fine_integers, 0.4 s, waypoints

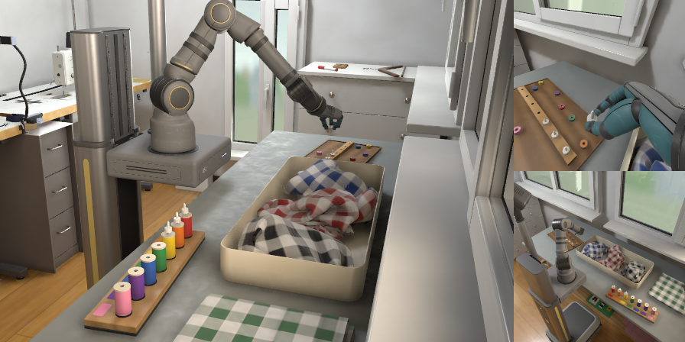R 474 307 168, -13 60 -79, 98 21 0, 6, tips 14 25 105, 13 50 106, 6 38 55. Base. Camera 733 -1362 580, -27 91 -32, 95 30 2
47383,30725,16754,-16204,-20015,-5538,558,1373,2548,10461,1325,4981,10555,553,3752,5462,0,0,0

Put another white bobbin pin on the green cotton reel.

49208,16569,16681,-17432,-19210,-5954,0,1375,3116,10329,1402,4429,10403,551,3759,5442,1,-15,1
